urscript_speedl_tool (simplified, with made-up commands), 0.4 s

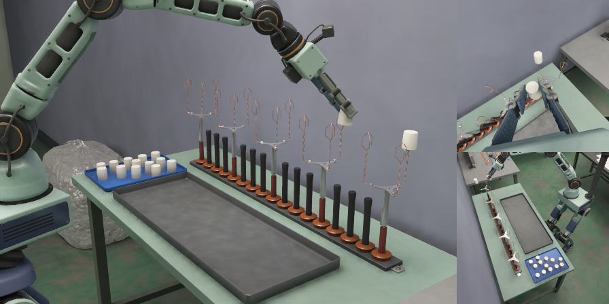R 262 314 1244, 65 75 11, 23 -6 -97, 32. Base. Camera 696, -1 32 95, 100 2 0

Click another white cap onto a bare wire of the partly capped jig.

speedl(in_tool([0.111, 0.203, 0.076, -0.14, 0.26, 0.29]), a=5)
rq_move(255)
set_base([0.000, 0.000, 0.000])
